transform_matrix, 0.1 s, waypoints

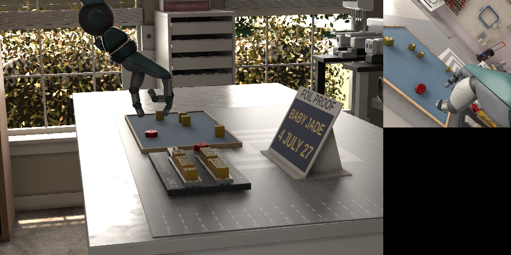R 76 -533 80, 0 0 -100, 0 -100 0, 23, tips 15 20 124, 15 74 125, 6 43 74. Base. Camera -1301 -363 348, 96 -18 -22, -19 -98 -2
matrix: 1.000 0.000 -0.001 0.076 0.000 -1.000 -0.001 -0.533 -0.001 0.001 -1.000 0.080; gripper: 0.023; thumb: 0.015 0.020 0.124; index: 0.015 0.074 0.125; middle: 0.006 0.043 0.074
base: 0.000 0.000 0.000

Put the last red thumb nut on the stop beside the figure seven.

matrix: 1.000 0.001 -0.006 0.076 0.001 -1.000 -0.003 -0.533 -0.006 0.003 -1.000 0.080
base: 0.046 0.000 0.000
